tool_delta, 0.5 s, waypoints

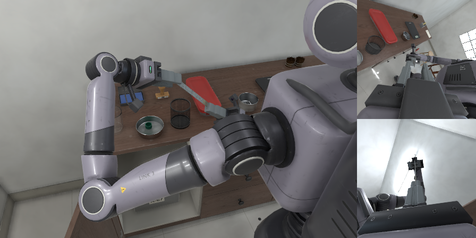R 98 540 640, -75 -61 -24, -64 61 46, 0. L -16 424 623, 77 46 44, 64 -61 -46, 30. Camera 1556, 0 68 74, 100 0 0

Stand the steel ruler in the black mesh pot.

R500500500500500500501 L500499513500500500492
